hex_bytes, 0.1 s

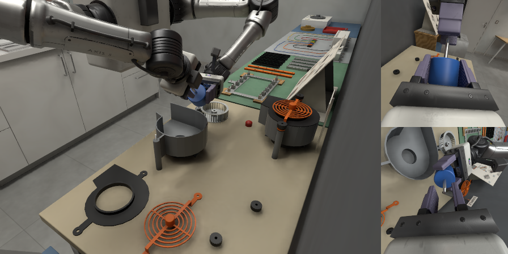R -4 257 594, 29 68 68, 43 -72 54, 32. L 18 304 643, -39 0 -92, -92 0 39, 55. Base. Camera 535, -1 54 84, 100 1 0

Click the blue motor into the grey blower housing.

7FF7FD879800800800A9C80080080080080080084A800800800
